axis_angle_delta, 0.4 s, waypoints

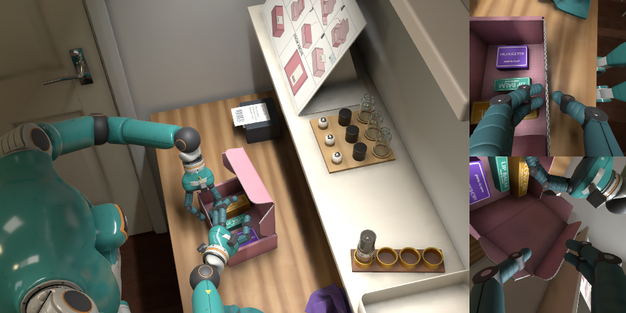R 476 4 199, 64 74 -18, -41 54 73, 52, tips 0 -35 145, 12 36 147, -12 34 147. L 412 112 68, -2 -49 -87, -100 5 0, 13, tips 0 15 145, 12 -15 146, -12 -14 146. Base. Camera 218 -876 1595, 18 59 -79, 93 -36 -6

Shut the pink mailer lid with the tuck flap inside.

right position: 1.0 -5.6 0.7; rotation: 0.01 0.90 -0.44 34.9; gripper: 5.0; thumb: 0.0 0.1 0.0; index: 0.0 -0.2 0.0; middle: 0.0 -0.1 0.0
left position: 1.0 6.0 5.4; rotation: 0.17 -0.76 -0.63 9.3; gripper: 2.7; thumb: 0.0 0.8 0.0; index: 0.0 -0.7 0.0; middle: 0.0 -0.8 0.0
base: 0.0 0.0 0.0
